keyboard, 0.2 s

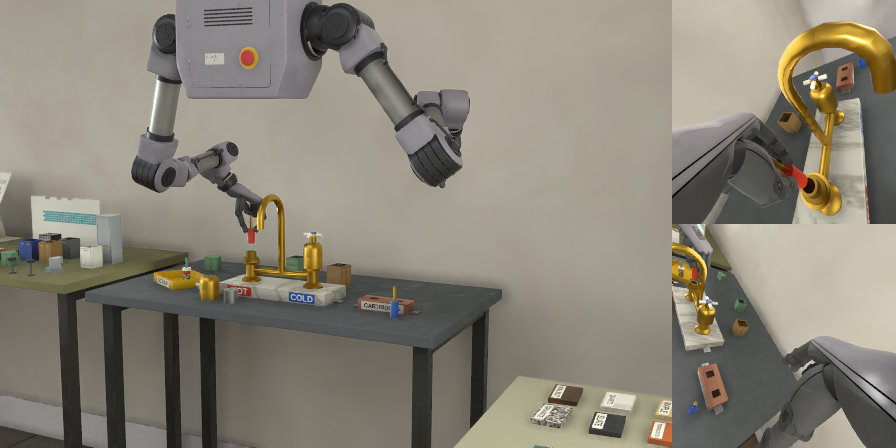R 260 203 2189, 0 100 0, -11 0 99, 96, tips 15 -12 123, 26 105 124, 5 106 125, -16 106 122, -40 102 103. L -249 368 2480, 4 100 1, -97 4 -26, 14, tips 15 -31 124, 22 -60 125, 5 -59 125, -12 -42 56, -28 -40 51. Base. Camera 561, 0 14 99, 100 0 0

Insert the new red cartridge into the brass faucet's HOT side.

L> f4 w1 x13
